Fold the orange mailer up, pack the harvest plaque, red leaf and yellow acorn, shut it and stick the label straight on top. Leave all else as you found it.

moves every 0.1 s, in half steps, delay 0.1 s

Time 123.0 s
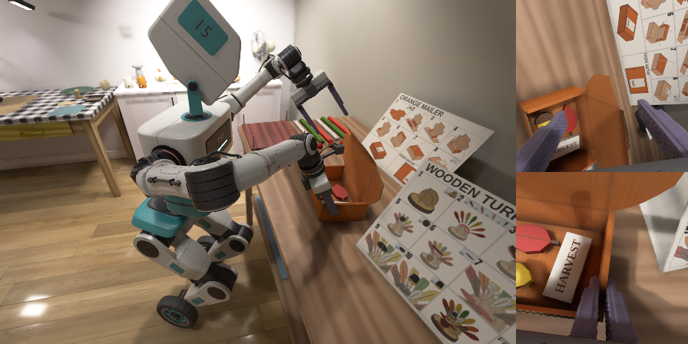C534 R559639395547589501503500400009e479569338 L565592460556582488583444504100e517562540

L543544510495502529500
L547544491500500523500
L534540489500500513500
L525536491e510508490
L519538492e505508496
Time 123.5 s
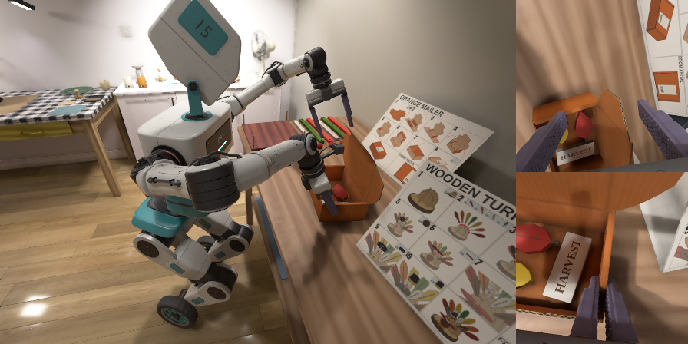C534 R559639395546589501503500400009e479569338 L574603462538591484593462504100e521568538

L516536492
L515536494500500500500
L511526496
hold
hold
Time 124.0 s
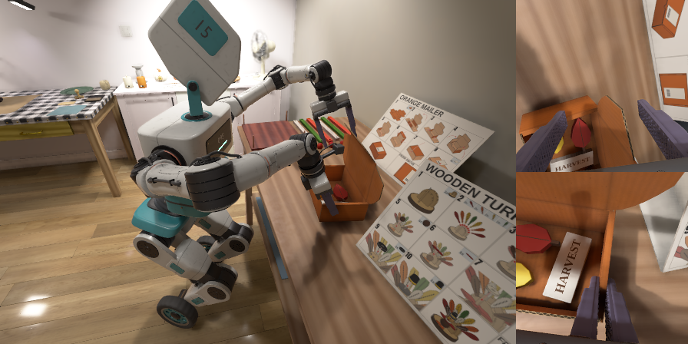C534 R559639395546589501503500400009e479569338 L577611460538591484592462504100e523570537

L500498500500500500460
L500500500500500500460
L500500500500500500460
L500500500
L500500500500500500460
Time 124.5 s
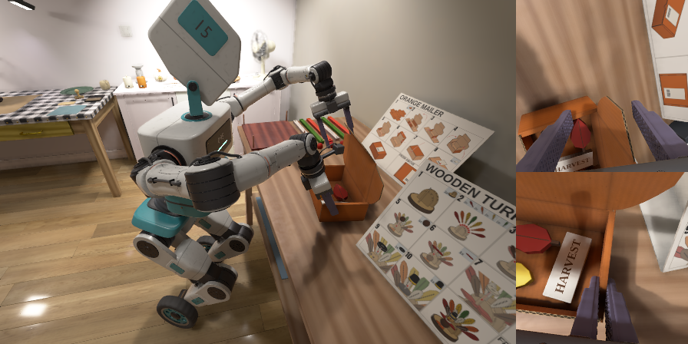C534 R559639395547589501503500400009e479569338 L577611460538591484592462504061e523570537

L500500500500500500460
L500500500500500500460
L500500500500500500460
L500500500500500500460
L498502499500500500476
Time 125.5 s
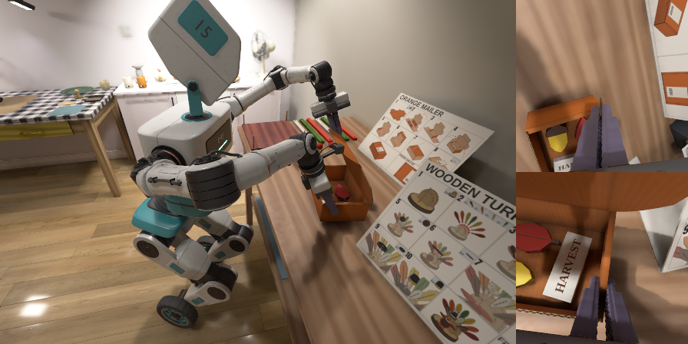C534 R560639395547588500501500400009e479569338 L577612460536592484593464503002e523570537

L500498503
L496498502
L492498501
L490498500
L493498499
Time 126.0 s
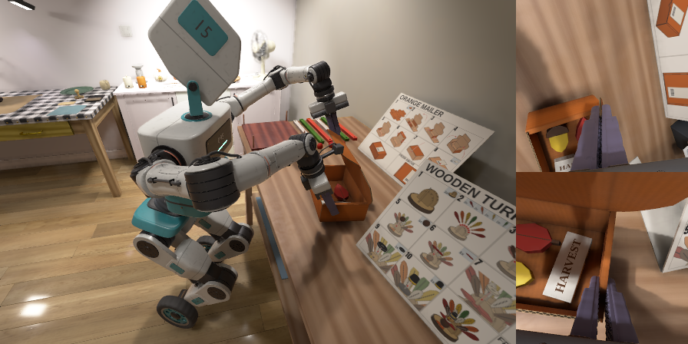C534 R559639395547588501503500400009e479569338 L575612460537591484593463504002e523570538

L497498500
hold
hold
R500500500500500500531
hold
hold
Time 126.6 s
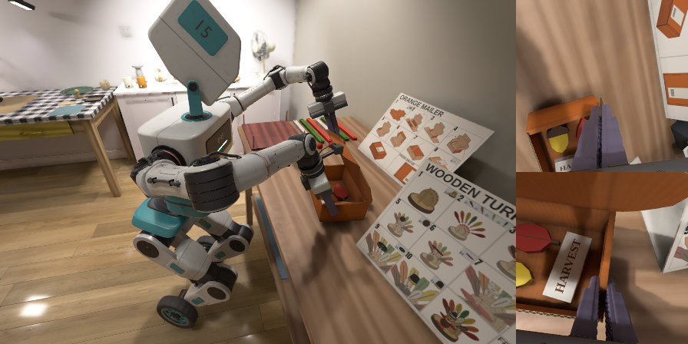C534 R559639395548588501503500400009e479569337 L574612460538591485593463504002e522570538

hold
hold
hold
hold
R500480500 L500502500
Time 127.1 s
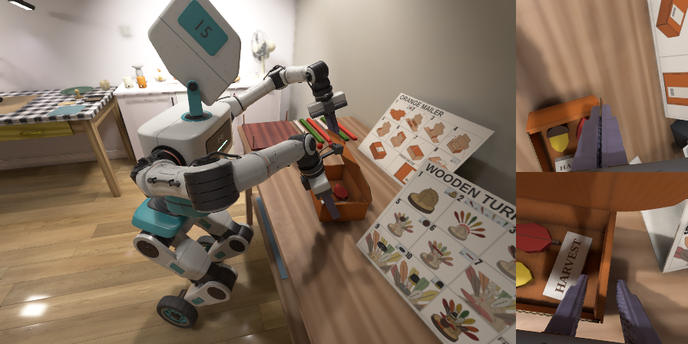C534 R559639395547588501503500400040e479569338 L574611460538591484593462504002e522570538

R500450500 L500504500
R498436496503506502500
R497440490510514503500
R496454482515520504500
R497462478518526504500 L500502500
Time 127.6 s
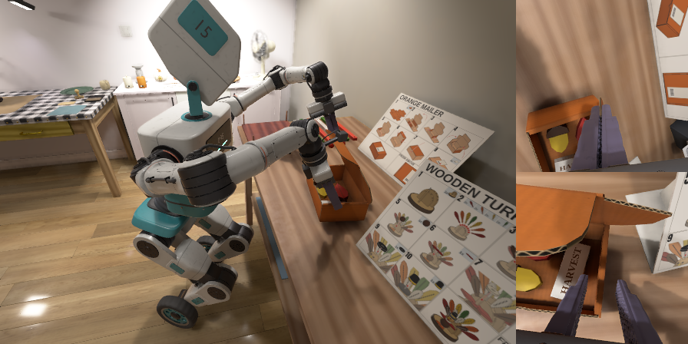C534 R559626393546589503496505400040e475565337 L574612460538591484592462504002e522570538

R498468476520530503500
R497470475522530504500
R497470475520528503500
R498468476519530505500e482490491
R497468478519530505500
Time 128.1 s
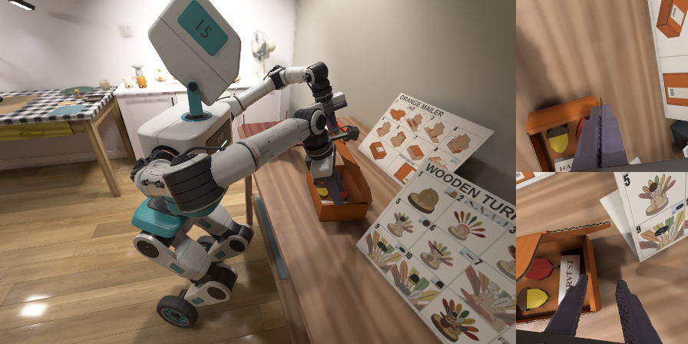C534 R558617387544589507470523408040e471564333 L574612460538591484592462504002e522570538

R497470478520530503500
R497470475522530504500
R497468475521528506500
R502470478519528505500
R507474485519530505500
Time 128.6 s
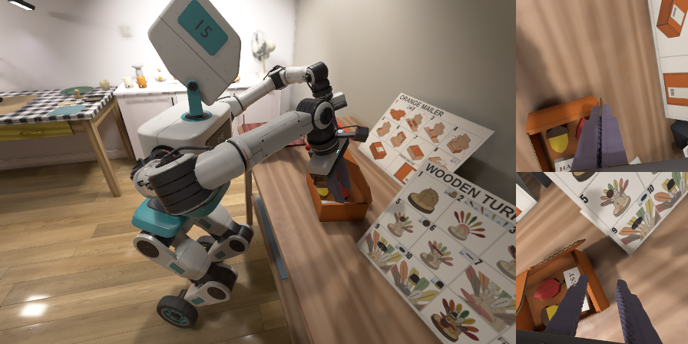C534 R557608380543589513444537426040e467564331 L574612460538591484592462504002e523570538

R510480490518530506500
R515482497517530508500
R520484500515530509500
R520484500515532509500
R520486500515532509500
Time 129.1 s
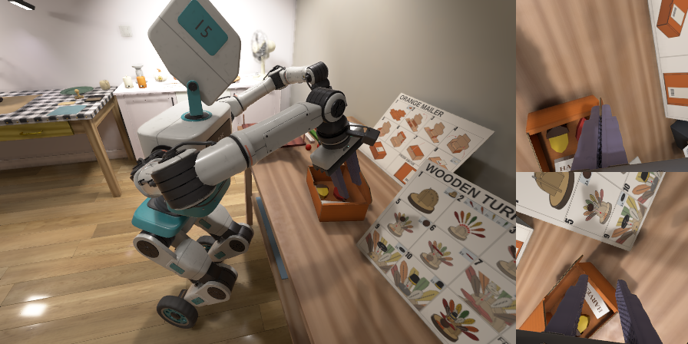C534 R561603379540590515423543452040e470562335 L574612460538591484592462504002e523570538

R520484500515532509500e514486524
R520484500515530509500
R520484500515530507500
R520490503515530507500
R522494507515530509500
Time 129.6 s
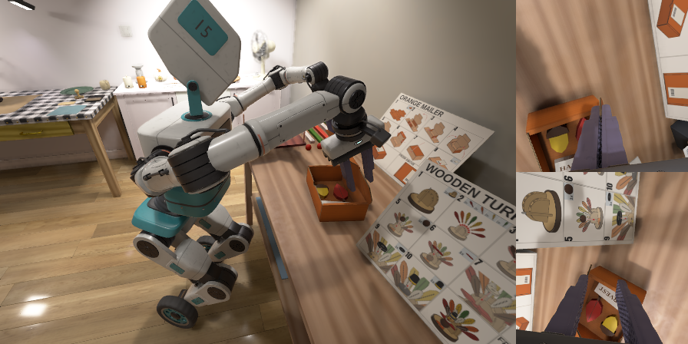C534 R567599379538591517410540483040e475560341 L574612460538591484593462504002e523570538

R528510516511520506500
R535530527
R533540526500502500500
R525540520
R519538512
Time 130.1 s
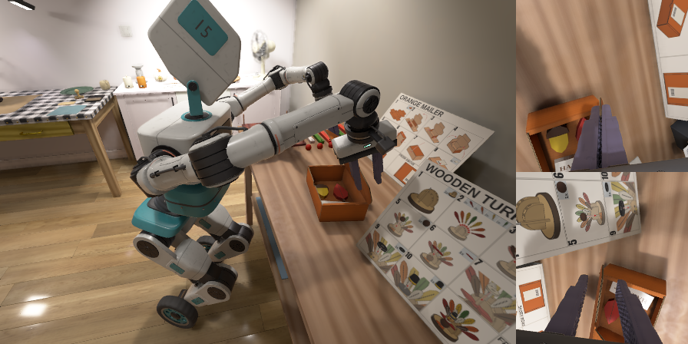C534 R574605384536592518407537497040e482562347 L574612460538591484593462504002e523570538

R515536509
R511526506
hold
hold
hold
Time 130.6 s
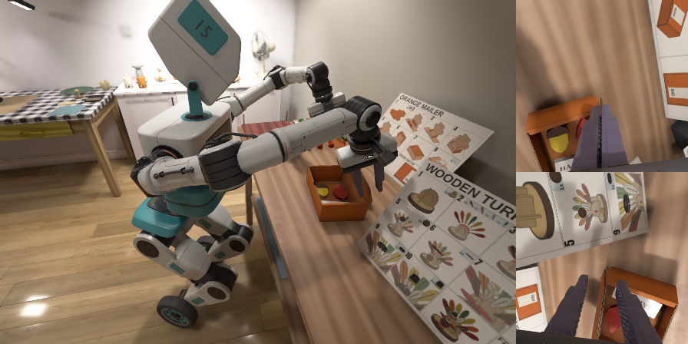C534 R577611386536591518407537497040e484565347 L574612460538591484593462504002e523570538

hold
R500500500500500500460
hold
hold
hold
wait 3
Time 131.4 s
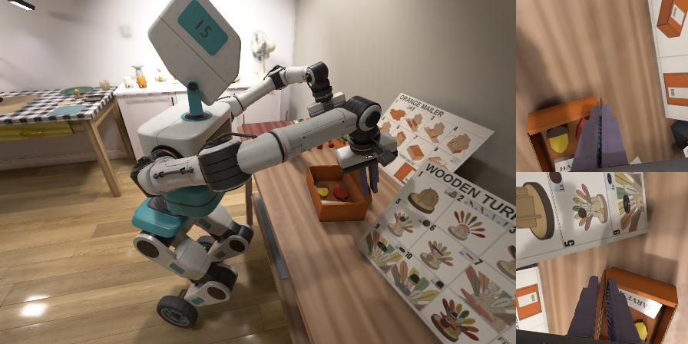C534 R577611386536591518407537497002e484565347 L574612460538591484593462504002e523570538

hold
R499500502503504500500 L498500499497496500500
R493504502507518501500 L494502498493482499500
R488506503513530500500 L488504496487470497500
R485508503513534500500e476488479 L485504496484466498500
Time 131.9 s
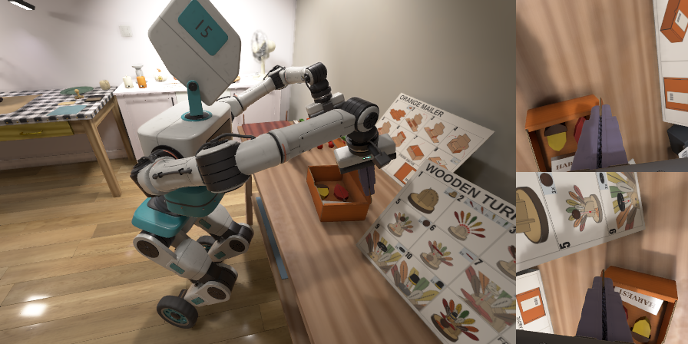C534 R576612386538590519408537510002e482564344 L573613460540590485591462517002e522570539

R485508503514534501500e477486484 L486504495484466501500
R486508505514536501500 L488504493484466501500
R487508507514536501500 L486504492483464499500
R487506507514536501500 L486502492484464498500
R487506507514536501500 L487504490484466498500
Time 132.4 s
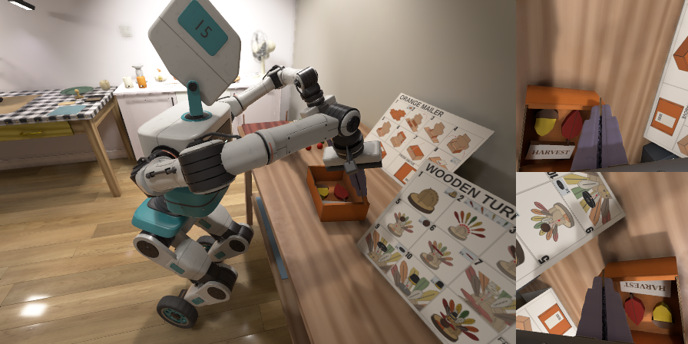C534 R572614387544588517417533545002e476561340 L569614459546588487579466551002e522569539

R487506507513534503500 L490504487484466501500e500488490
R488506509513534503500 L490504487484464501500
R489506511514536501500 L490504487486464499500
R490508513514536501500 L490504487486466499500
R490508513514536501500 L491504485486466499500
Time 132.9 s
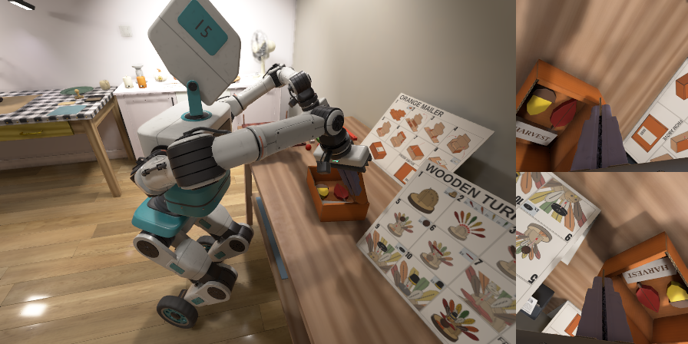C534 R569615389549586513436525573002e472558340 L567615456550586491557475578002e522567535

R492508514514536501500 L491504485486464499500
R492506514513536503500 L492502484486464499500
R493506515513534503500 L495502484486466499500
R495506514513534503500 L495502484484466498500
R493504515514536501500e499476524 L495500484484466498500
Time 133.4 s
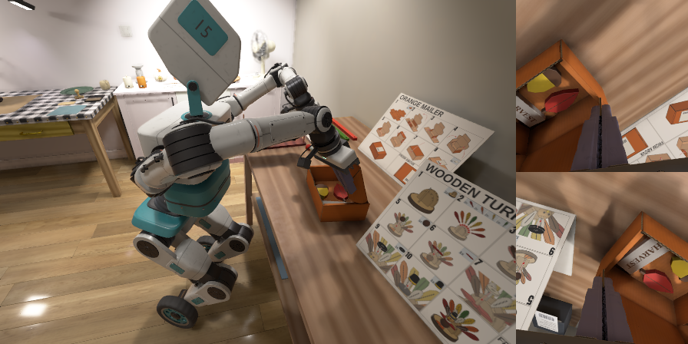C534 R567616393552585508464513592002e471553343 L565616452552585497528487595002e524565529

R495504514514536501500 L498500483486466499500
R496504515514536501500 L499502482484466498500
R496506515514534498500 L498504483484466495500e502488471
R495508514512530491500 L495506486487470487500
R489516507508520481500 L490512490492480478500
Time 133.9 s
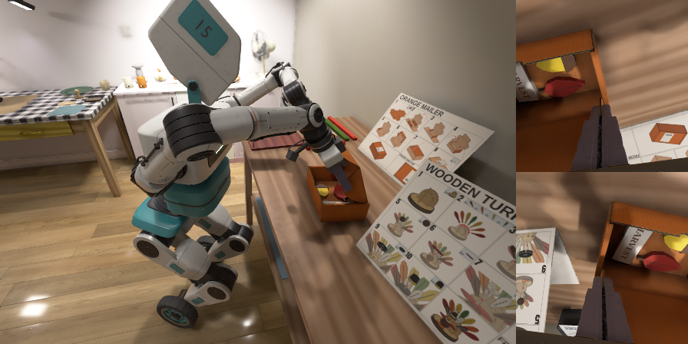C534 R565617397557582502495500600002e470548348 L564617448556583502496500600002e525562521

R486524502504510472500e477494484 L486520495496492469500
R483528499502504468500e486516466 L484524498500498464500
R487532497501502466500e500536457 L486528499501500463500
R490534497500500464500 L488528499502500461500
R493528499501500470500 L490524500503500467500
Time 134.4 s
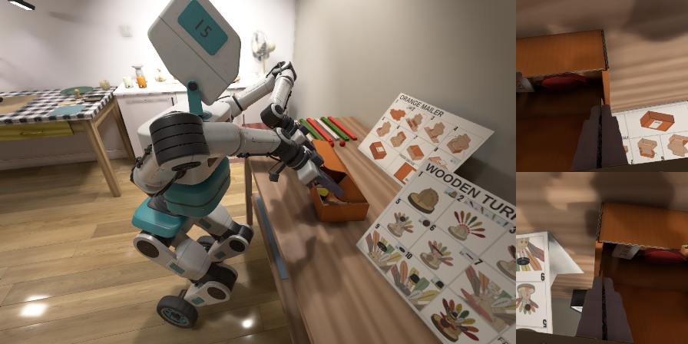C534 R562624397580560502499498600002e467553340 L560624447579561504493503600002e526562514

R494514501501500486500 L493512499501500483500
R499504502 L498502499499500494500
hold
hold
L501500498500500497540
L501500498500500497540
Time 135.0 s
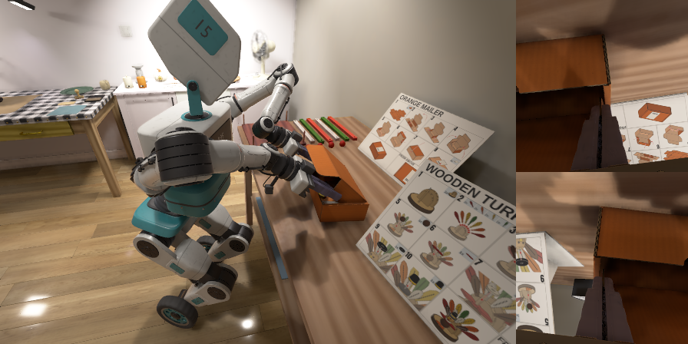C534 R561625397584554503498497600002e469556338 L560626447584555504493503600002e527562510

L500500500501500498540
L500498500501500498540
L500498500500502497540
R500502500500502500500 L500500500501500498527
hold
L501500498500500500500
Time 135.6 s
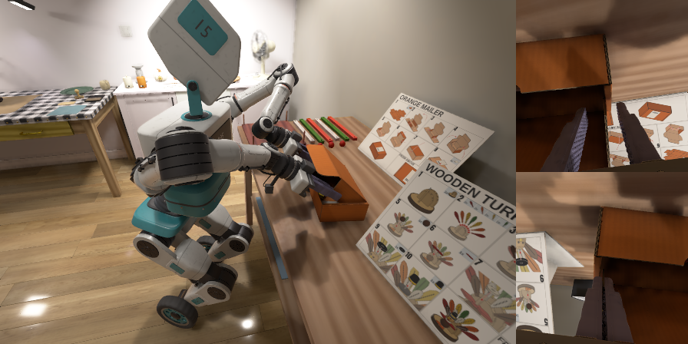C534 R561625397584554502499498600002e469556338 L559625447584554505493503600042e527562510

hold
hold
L490500500
L461500498e487476477
L440496499502502501500e475456468
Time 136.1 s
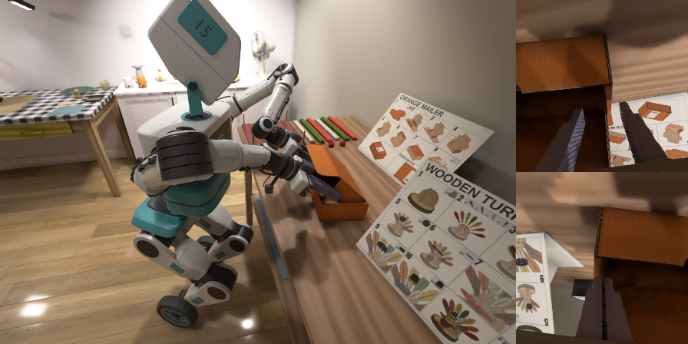C534 R561625397584554502499498600002e469556338 L558625447584554504493503600050e526560508

L439488506506506505500e476460489
L454480517510510513500
L471472528516512522500
L484466533520516526500
L489464537520518526500
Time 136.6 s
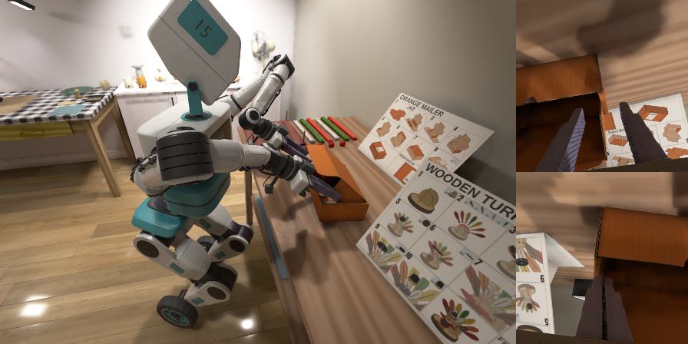C534 R561625397584554502499498600002e469556338 L545620451578563503502493600050e521553517

L491464534519520525500
L498464519520522523500
L505466504521524519500
L508466493521526516500
L509466489521528516500
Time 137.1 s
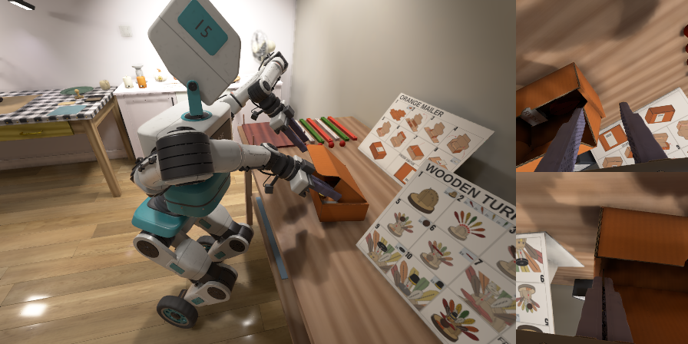C534 R561625397584554502499498600002e469556338 L544610456563578502525478594050e517554529

L509466489521528516500
L509468489519528515500
L510468490518528516500
L511468486519530515500
L512476479519532512500
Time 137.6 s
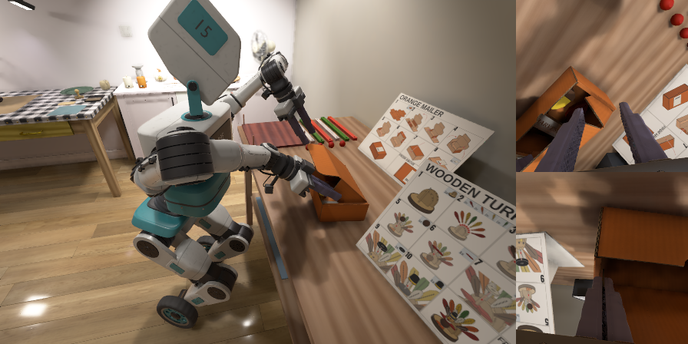C534 R561625397584554502499498600002e469556338 L547601453550587501553468579050e518554526

L511486473515532509500
L513492467515532507500
L513496464515534507500e506496466
L511496463515534507500
L513496464514534505500
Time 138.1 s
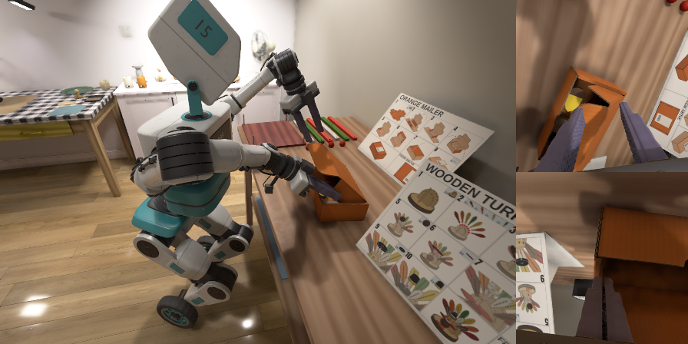C534 R561625397584554502499498600002e469556338 L550598445543591501577463553050e520553517

L513496464514534505500
L513496464514534505500
L513496464515534507500
L511498466515534507500
L510502465514532505500
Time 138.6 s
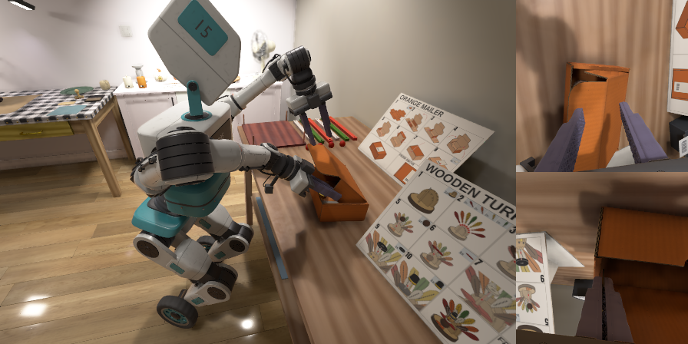C534 R561625397584554502499498600002e469556338 L553597435537593501591464520050e522554506

L509508466510526503500
L506522472
L503528480
L501518488500500500500
hold
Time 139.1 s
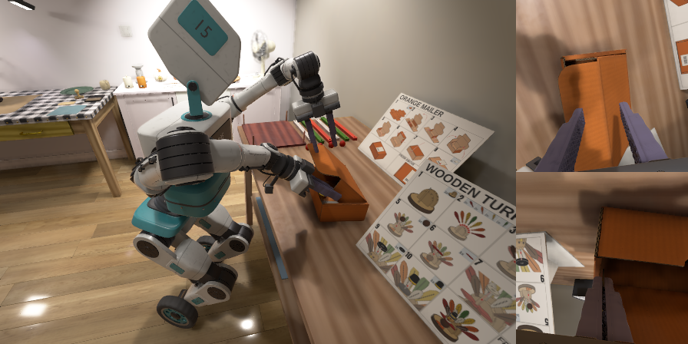C534 R561625397584554502499498600002e469556338 L554601428535594501594465504050e524556499

hold
R500502500500500500525
hold
hold
hold
hold
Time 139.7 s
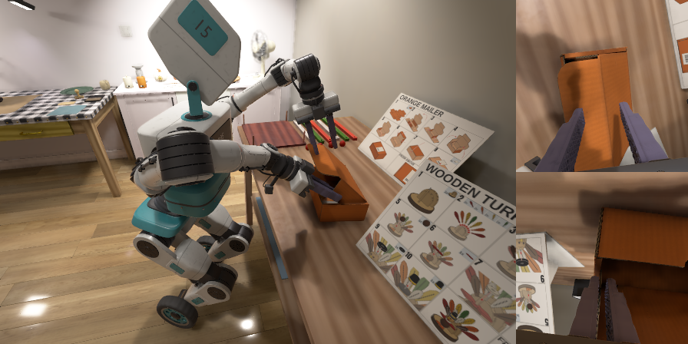C534 R561626397584554502499498600027e469556338 L555601428534594501594465505050e524556500

hold
hold
R490500497499498512500 L500504500
R475502493496496525500e478484496 L500510500
R463504492498496526500e476490492
R462512491498498522500 L502504501
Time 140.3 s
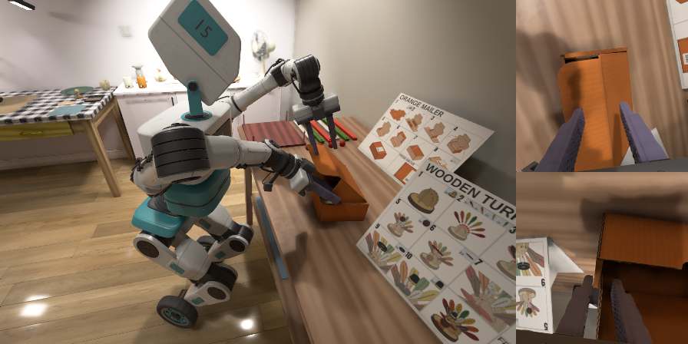C534 R557626396577563502497499600027e465554337 L554602428535594501594465505050e524557500

R481522492497498513500
R506530495
R522534497
R526532500
R517520501
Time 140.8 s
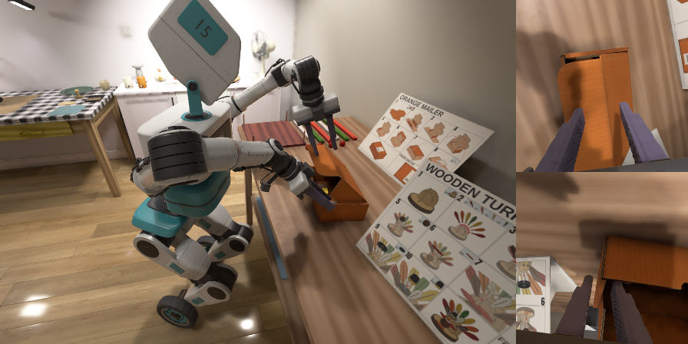C534 R557633395572570502496500600027e469557337 L555603428534594501594466505050e524557500

R507508501
hold
hold
R500500500500500500473
hold
hold
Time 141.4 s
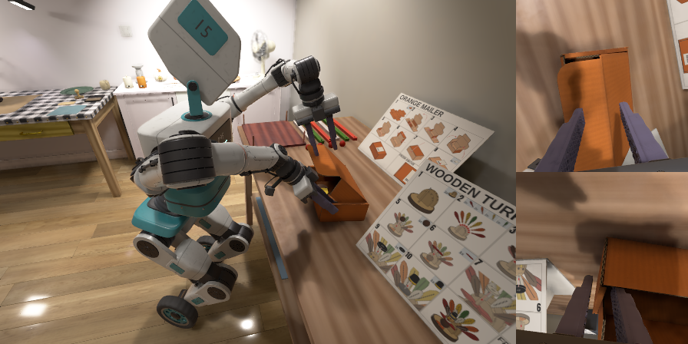C534 R558635395572569502496500600019e470557338 L555603428534594501594466505050e524557500

hold
hold
L503510500500502503500
L508524499499504504500
L513530500499502507500
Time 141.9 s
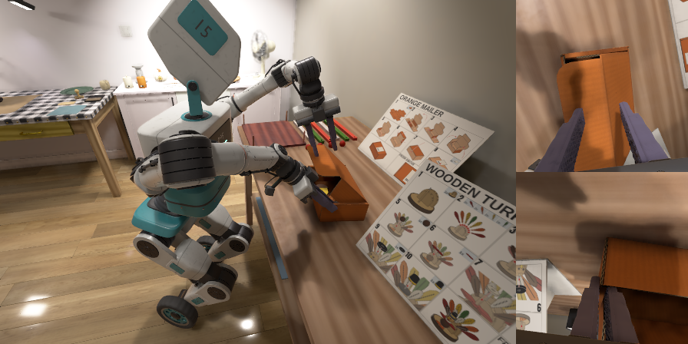C534 R558635395572569502497500600009e470557338 L555605428533595501594467503050e525558500

L516532499500500510500
L518530499499500514500
L520530500499500517500
L520530500501500518500
L520530500501500518500
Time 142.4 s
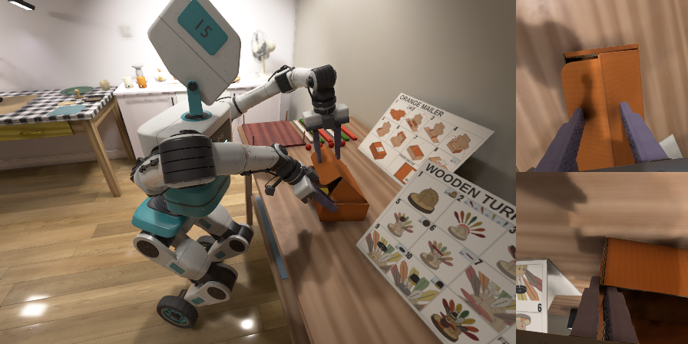C534 R558635395572569502497500600009e470557338 L559612428518598500598482503050e528564498

L520530500500500520500
L520528500498500522500
L514520501499500514500
L509512502501500506500
hold
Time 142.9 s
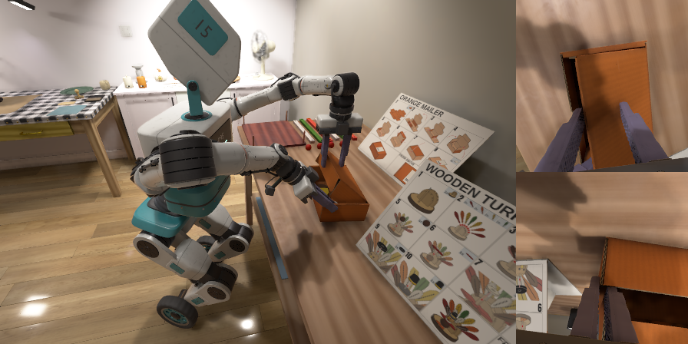C534 R558635395572569502497500600009e470557338 L562617428502600500600498503050e530569494

L504504501
R497500500500498500518 L504504501500500497494
hold
hold
hold
